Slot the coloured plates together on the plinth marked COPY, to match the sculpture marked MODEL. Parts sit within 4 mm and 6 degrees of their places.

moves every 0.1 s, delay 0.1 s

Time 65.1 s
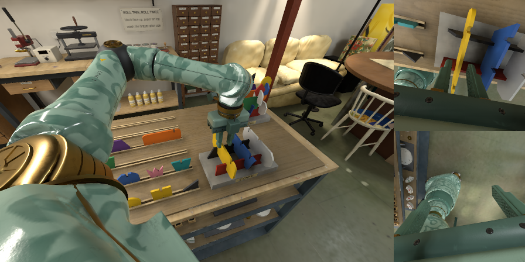C541 R606560223500600500570500428110e610510151 L525588335501600500596499529026e451527344 E546541

L456483499500490500500
L445497498500484501500
L439505498500478501500
L436508498500474501500
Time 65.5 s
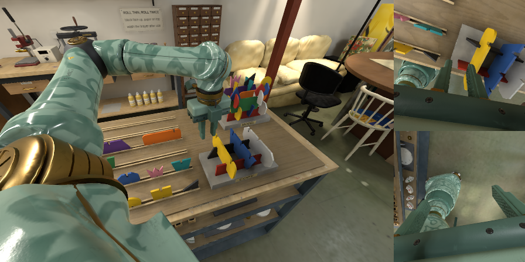C541 R606560223500600500570500428110e610510151 L505583334502600500589498546026e429530339 E546541

L436509497499472501500
L436510496499471501500
L437510497500472501500
L436510497500472501500e455540446
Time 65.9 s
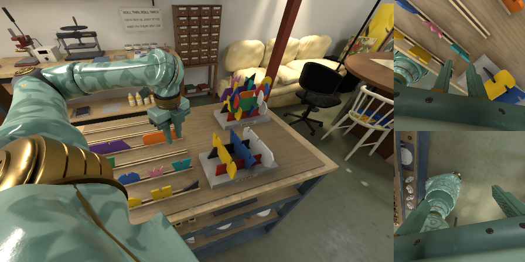C541 R606560223500600500570500428110e610510151 L479586333502600500563498578026e404546322 E546541

L435510496500471501500
L436510496499471501500
L436510496499471502500e471506435
L435509497500471502500e477500435
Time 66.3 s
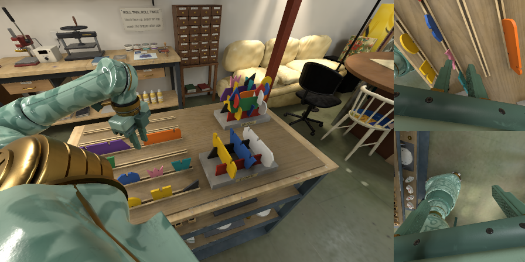C541 R606560223500600500570500428110e610510151 L452591332503600500526499597026e389557294 E546541

L435508496500472502500e485505439
L436509496500473501500
L437510496500477501500e497503453
L440510496500482501500
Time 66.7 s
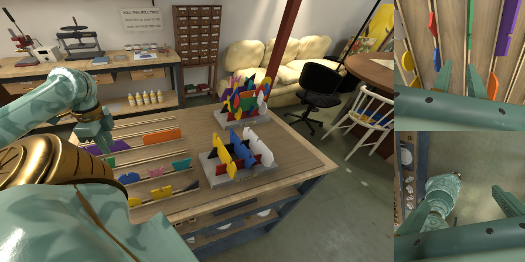C541 R606560223500600500570500428110e610510151 L426595331503600501486499599026e385559271 E546541

L457510497500489501500
L477512497499495501500e496482485
L485513499e491442488
L485513500500499501500e493428493
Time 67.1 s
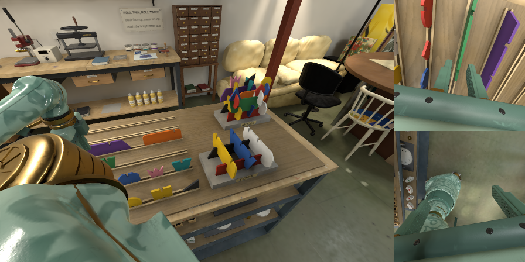C541 R606560223500600500570500428110e610510151 L411600330503600500472501596026e385558264 E546541

L489513501502500501500e499456499
L494514501
L497511500
hold
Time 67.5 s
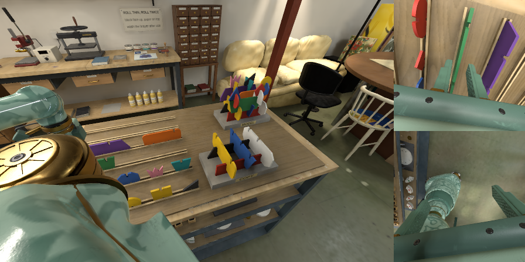C541 R606560223500600500570500428110e610510151 L407606330502600501472499596026e383540262 E546541

hold
hold
L500505500500499500497
L501512499499499500495
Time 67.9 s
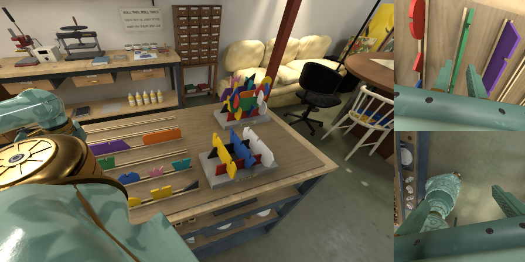C541 R606560223500600500570500428110e610510151 L406606330502600501472499596025e383540262 E546541

L501518499
L501521499
L501518500e500505504
L500512500e499498502
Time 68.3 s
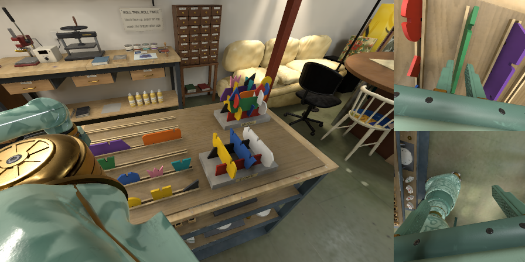C541 R606560223500600500570500428110e610510151 L407615329502600500471500596021e383543263 E546541

L499506499e500498502
Le500499500
L500500500
L500499500500500500479
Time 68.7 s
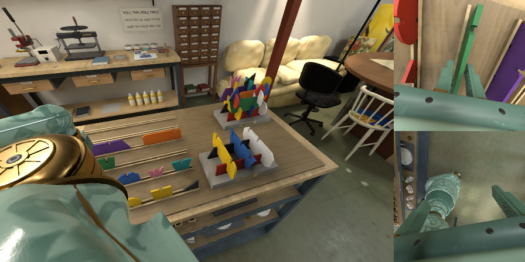C541 R606560223500600500570500428110e610510151 L407617329502600500471500596021e383542264 E546541

hold
hold
L500500500
hold
hold
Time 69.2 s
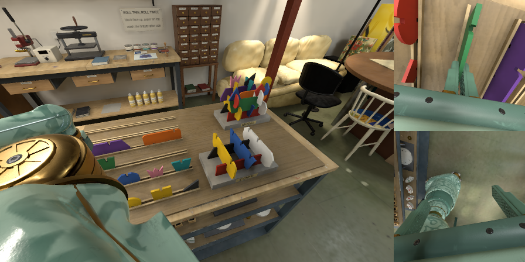C541 R606560223500600500570500428110e610510151 L407617329502600500471500596005e383542264 E546541

L500492500e500488501
L501483500e500477501
L504472500e501473501
L510464502e502475502
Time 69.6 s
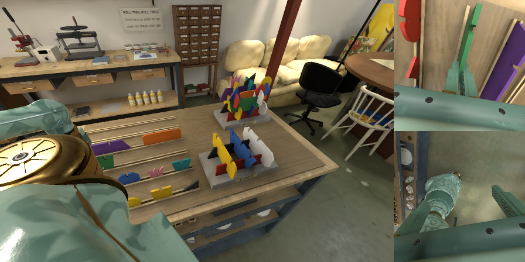C541 R606560223500600500570500428110e610510151 L408610329501600501471500596005e383535264 E546541

L522463504
L536466507
L546470509500500499500
L550474509e505484532
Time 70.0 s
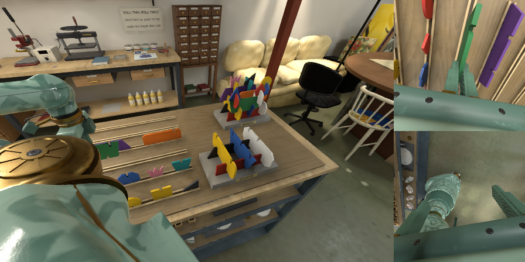C541 R606560223500600500570500428110e610510151 L421595332501600500471500596005e385523271 E546541

L553476509e507488538
L553477509e510488541
L554478508e513490544
L554479506e515494545
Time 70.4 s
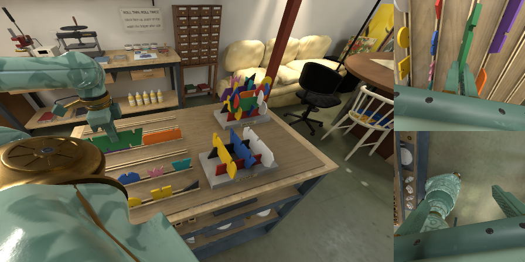C541 R606560223500600500570500428110e610510151 L440586335501600500471500596005e387519284 E546541

L555482504e517499547
L556484502
L557486499
L556488498e531526556
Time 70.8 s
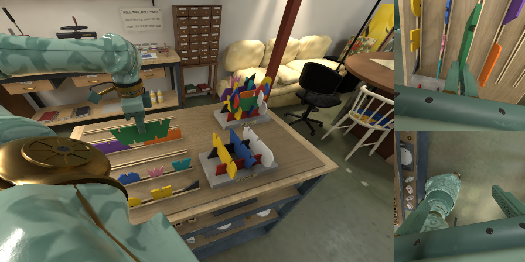C541 R606560223500600500570500428110e610510151 L464578336500600500471500596005e396518305 E546541

L545492497e530538549
L534496496e529550541
L528497496e536566538
L530497496500499499500e547565535
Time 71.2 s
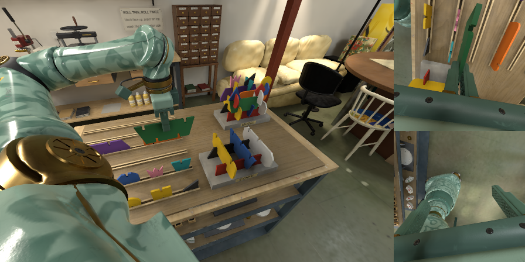C541 R606560223500600500570500428110e610510151 L481575335500600500471500596005e409533326 E546541

L542498496500500499500
L553498492
L557497488e561498524
L557498487501500500500e559490518
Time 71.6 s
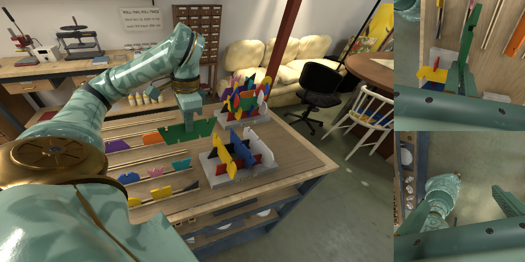C541 R606559223500600500570500428110e610510151 L503574331500600500471500596005e439551342 E546541

L556499487e557488512
L556500487e555487507
L554502488e551486503
L549504489500500499500e543487500
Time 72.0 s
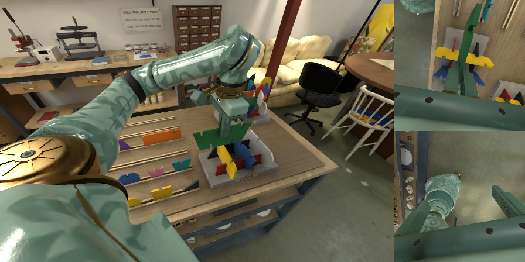C541 R606560223500600500570500428110e610510151 L527574326500600501471499596005e463545346 E546541

L538512492e532496498
L525519495e521509497
L511520498
L503515500
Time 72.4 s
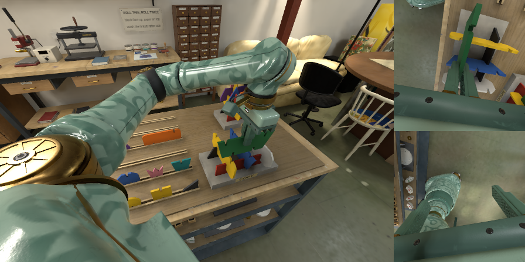C541 R606560223500600500570500428110e610510151 L539581324500600501472499596005e473546345 E546541

L500508500
hold
hold
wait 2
L499502499500500501500
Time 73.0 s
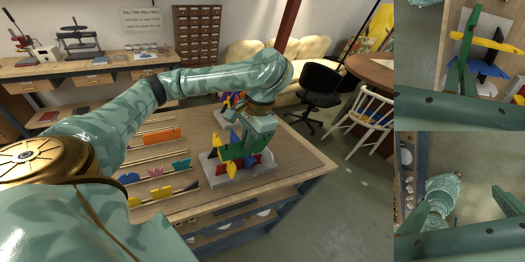C541 R606560223500600500570500428110e610510151 L539583324501600501471499596005e473548345 E546541

L499504499
L500505499
L500505500
L500505500
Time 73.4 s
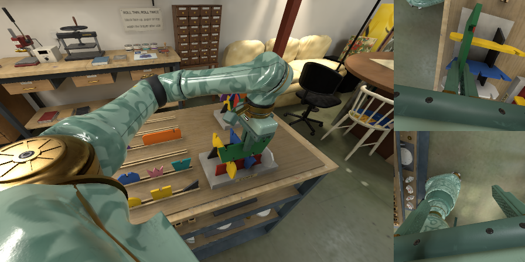C541 R606560223500600500570500428110e610510151 L539585323500600501471499596005e473549345 E546541

L499505500
L499505499
L500504499
L500504500
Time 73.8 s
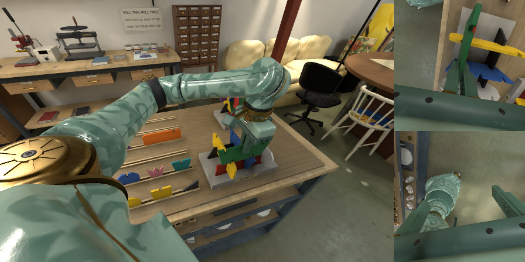C541 R606560223500600500570500428110e610510151 L539587323500600501471499596005e473551345 E546541

L500505500
L499505500
L499505500
L499505500
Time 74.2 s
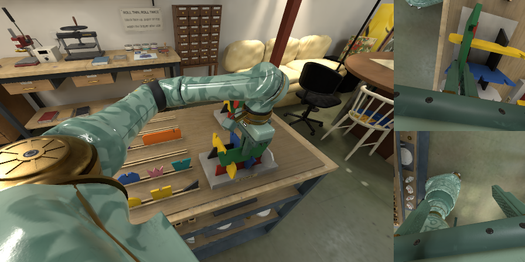C541 R606560223500600500570500428110e610510151 L539590324500600501471499596005e472552345 E546541

L500505499
L500504499
L500504500
L499505500
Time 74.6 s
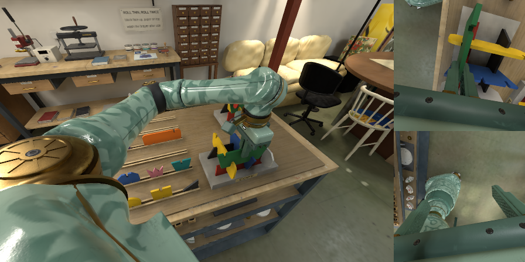C541 R606560223500600500570500428110e610510151 L539592323500600501471499596005e472554344 E546541

L499505500
hold
hold
hold
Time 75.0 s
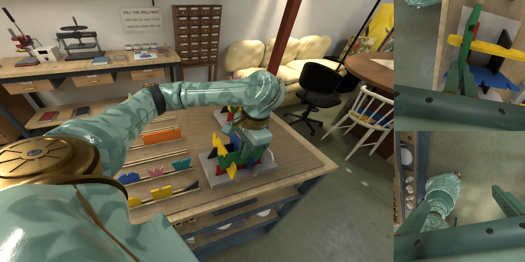C541 R606560223500600500570500428110e610510151 L539593324500600501471499596005e472555344 E546541

L500500500500500500521
hold
hold
hold
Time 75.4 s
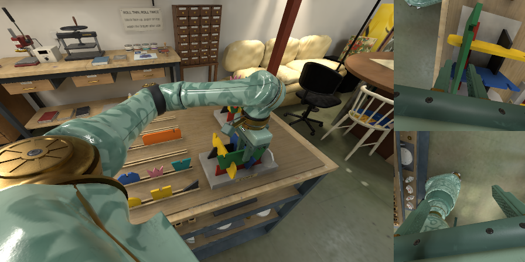C541 R606560223500600500570500428110e610510151 L539593324500600501471499596026e472555344 E546541

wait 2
L500491500
L500481500e502487502
L498469500e503480502
L496462502
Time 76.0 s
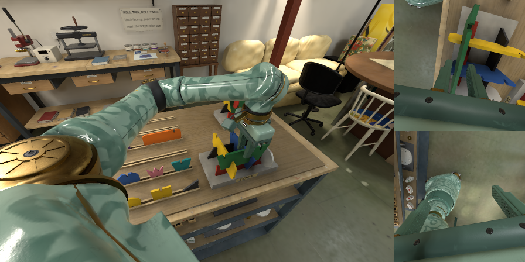C541 R606560223500600500570500428110e610510151 L539585324500600501471499596026e473550345 E546541

L489464507
L479473513
L468489520
L459503526e455506501
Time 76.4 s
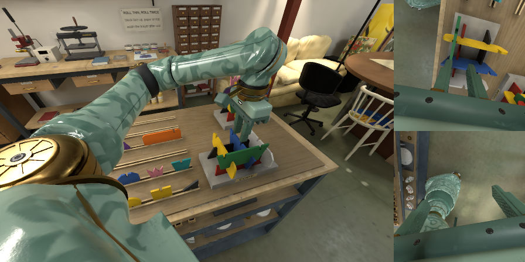C541 R606560223500600500570500428110e610510151 L530574329500600501471499596026e464541346 E546541

L453512529e449514497
L450516531
L449518531
L449519531
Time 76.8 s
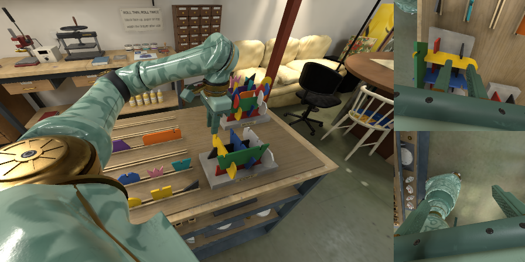C541 R606560223500600500570500428110e610510151 L510581342500600500471500596026e440547343 E546541

L449518531500500500500
L450518531
L449518531
L450517531
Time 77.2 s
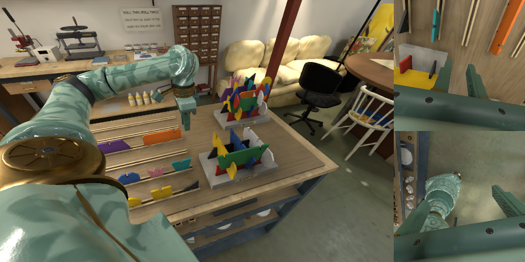C541 R606560223500600500570500428110e610510151 L491588354501600500471500596026e424546337 E546541

L450517531
L453519529
L463523522
L474526515
